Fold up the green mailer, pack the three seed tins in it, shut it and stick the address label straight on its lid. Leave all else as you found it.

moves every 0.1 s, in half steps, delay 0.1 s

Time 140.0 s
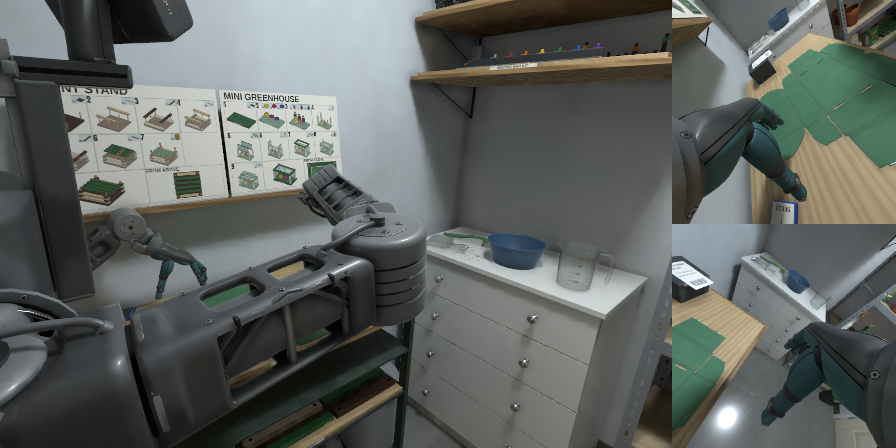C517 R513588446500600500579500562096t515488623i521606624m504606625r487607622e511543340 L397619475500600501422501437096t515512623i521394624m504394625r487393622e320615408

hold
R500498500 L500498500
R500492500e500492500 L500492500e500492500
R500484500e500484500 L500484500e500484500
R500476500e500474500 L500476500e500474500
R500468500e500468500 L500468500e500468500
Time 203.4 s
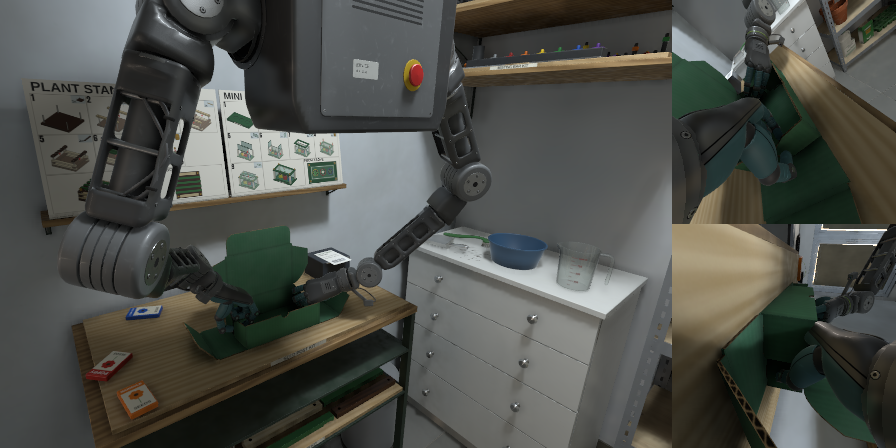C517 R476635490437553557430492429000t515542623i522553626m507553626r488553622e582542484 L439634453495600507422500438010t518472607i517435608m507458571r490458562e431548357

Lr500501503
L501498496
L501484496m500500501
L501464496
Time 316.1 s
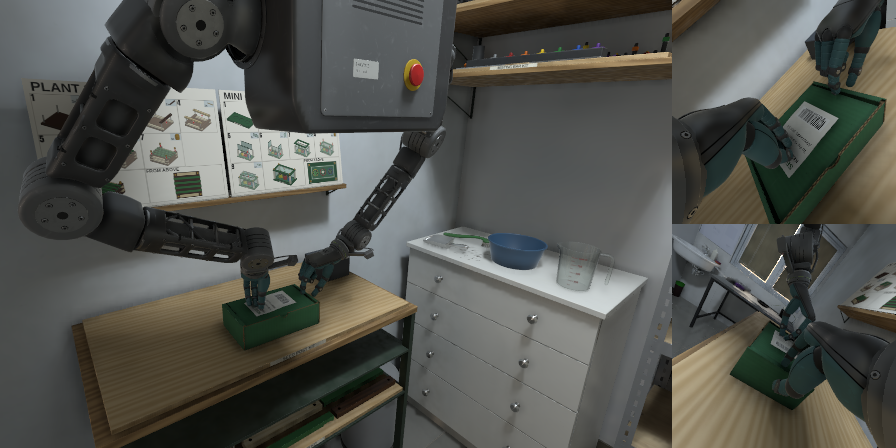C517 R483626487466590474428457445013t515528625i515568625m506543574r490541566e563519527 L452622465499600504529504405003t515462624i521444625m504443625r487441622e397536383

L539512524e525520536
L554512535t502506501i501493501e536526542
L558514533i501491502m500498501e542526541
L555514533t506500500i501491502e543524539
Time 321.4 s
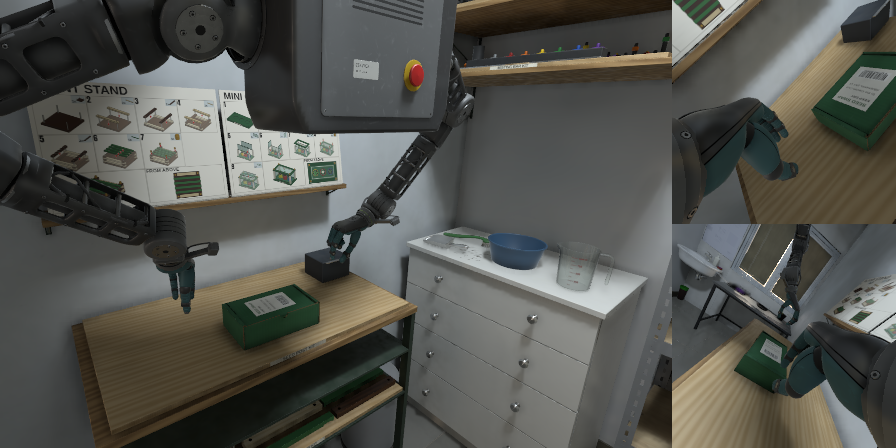C517 R503605502467591474428458445012t515528625i515566626m506543574r490541566e581497531 L417606437499600504530504405045t515483624i521424626m504423625r487423622e380505352

hold
hold
hold
hold
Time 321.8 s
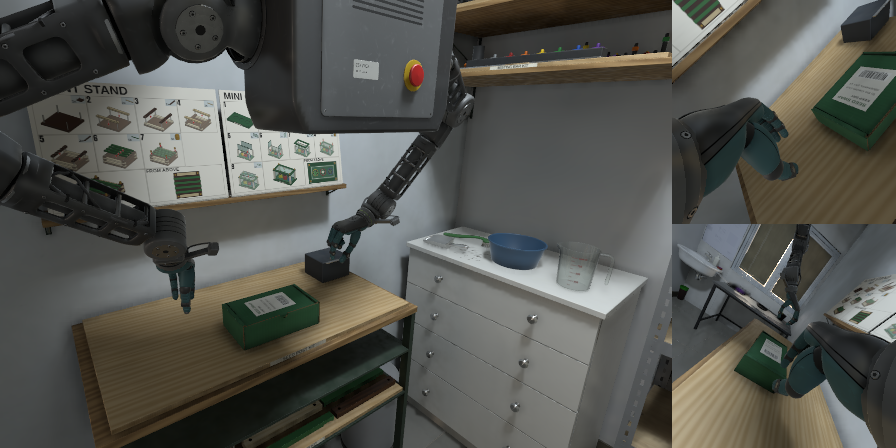C517 R503605502467591474428458445012t515528625i515566626m506543574r490541566e581497531 L417606437499600504530504405045t515483624i521424626m504423625r487423622e380505352

done
